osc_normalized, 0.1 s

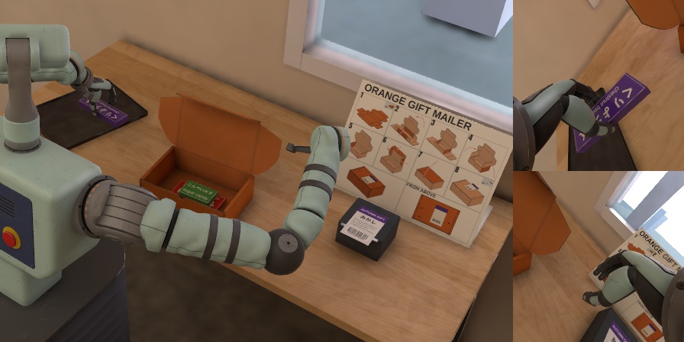R 584 -373 186, 2 18 -98, 96 28 7, 35, tips 12 16 104, 17 63 105, 3 63 106. L 520 247 123, 1 1 -100, -99 11 -1, 39, tips 13 -11 105, 18 -62 105, 4 -63 106. Base. Camera -668 -924 1323, 66 37 -65, 54 -84 6

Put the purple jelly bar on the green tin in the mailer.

[0.000, 0.000, 0.000, 0.000, 0.000, 0.000, 0.13, 0.000, 0.000, 0.000, 0.000, 0.000, 0.000, 0.000, 0.000, 0.000, -0.057, -0.129, -0.001, -0.002, 0.002, 0.050, 0.41, 0.000, 0.000, 0.000, 0.000, 0.000, 0.000, 0.000, 0.000, 0.000, 0.000, 0.000, 0.000]
